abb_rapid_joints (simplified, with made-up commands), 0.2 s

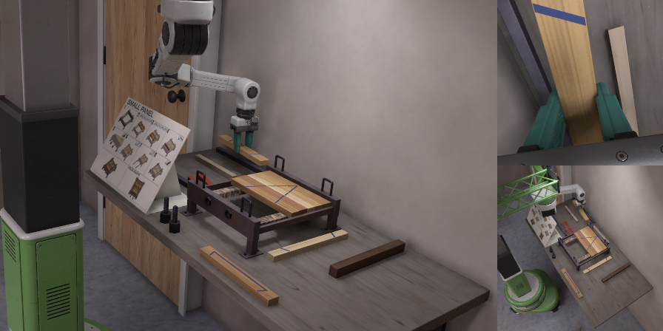R joints -75 63 97 78 -64 -79 -92, 763 238 104, 0 0 -100, -100 10 0, 37. Torso joints 599. Base. Camera -605 -1427 842, 60 72 -35, 78 -62 8
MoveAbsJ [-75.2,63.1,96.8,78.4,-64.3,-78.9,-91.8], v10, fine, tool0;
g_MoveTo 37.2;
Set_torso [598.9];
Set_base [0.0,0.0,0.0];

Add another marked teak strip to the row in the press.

MoveAbsJ [-76.9,65.4,100.2,86.5,-65.4,-79.3,-82.8], v200, fine, tool0;
g_MoveTo 0.2;
Set_torso [600.1];
Set_base [0.2,0.1,0.0];
